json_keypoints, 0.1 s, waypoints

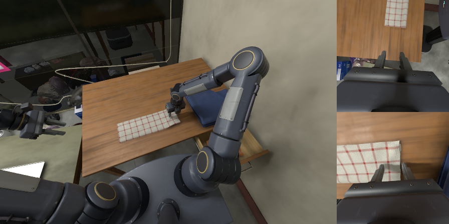R 440 -182 807, 5 6 -100, 7 -100 -6, 50. L 421 382 975, 3 -53 -85, -100 -6 0, 38. Base. Head -17 57. Camera 39 -20 1504, 51 -16 -84, -30 -96 0
{"right": {"points": [434.0, -189.5, 926.6, 437.2, -146.9, 809.1, 441.8, -216.9, 804.9]}, "left": {"points": [417.4, 445.2, 1076.6, 391.7, 380.1, 974.8, 450.0, 383.7, 974.6]}, "base": [0.0, 0.0, 0.000], "head": [-0.300, 1.001]}

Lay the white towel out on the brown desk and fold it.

{"right": {"points": [433.8, -189.6, 912.7, 437.1, -147.2, 795.2, 441.8, -217.2, 791.0]}, "left": {"points": [418.2, 443.7, 1077.1, 392.2, 379.5, 974.9, 450.5, 382.9, 974.6]}, "base": [-0.2, -0.1, 0.000], "head": [-0.297, 1.001]}
